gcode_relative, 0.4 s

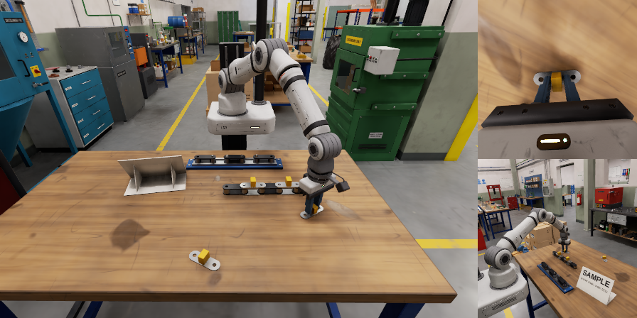R 689 267 20, 0 0 -100, 53 -85 0, 25. Base. Camera 1267 33 551, -86 0 -51, 0 100 -1

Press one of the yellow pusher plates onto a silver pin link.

G91 G1 X-0.4 Y-0.1 Z-0.5 A0.0 B0.0 C0.0 S0.0
